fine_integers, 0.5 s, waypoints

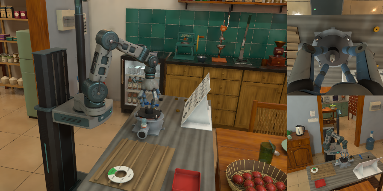R 408 145 158, 0 1 -100, 64 76 0, 65, tips 0 -42 158, 42 0 157, 0 42 157, -42 0 157. Base. Camera 816 -1187 705, -30 89 -34, 94 33 3
40800,14453,15764,-10777,-29506,-84,6508,0,-4209,15769,4202,0,15705,0,4199,15724,-4228,0,15712,0,0,0

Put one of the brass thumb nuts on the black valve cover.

36581,22817,18603,-10664,-29559,46,6491,0,-4205,15772,4214,0,15698,0,4186,15717,-4239,0,15705,0,4,0
